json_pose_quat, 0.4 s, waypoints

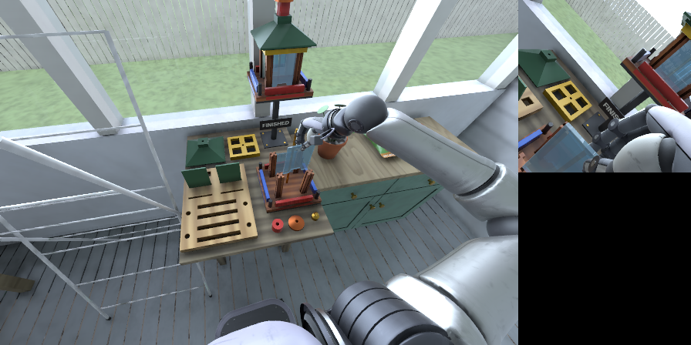R 475 -245 1069, 7 16 -98, 99 9 9, 0, tips 13 33 104, 21 45 105, 5 43 106, -8 36 47. Base. Head -15 51. Camera 124 -23 1440, 61 -17 -78, -27 -96 0
{"arm": {"position": [0.475, -0.245, 1.069], "rotation": [0.026, -0.669, -0.738, -0.083], "gripper": 0.000, "thumb": [0.013, 0.033, 0.104], "index": [0.021, 0.045, 0.105], "middle": [0.005, 0.043, 0.106], "ring": [-0.008, 0.036, 0.047]}, "base": [0.000, 0.000, 0.000], "head": [-0.269, 0.890]}

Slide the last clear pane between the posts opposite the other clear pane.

{"arm": {"position": [0.474, -0.245, 1.069], "rotation": [0.024, -0.676, -0.732, -0.080], "thumb": [0.015, 0.069, 0.081], "index": [0.016, 0.028, 0.096], "middle": [0.003, 0.022, 0.090]}}
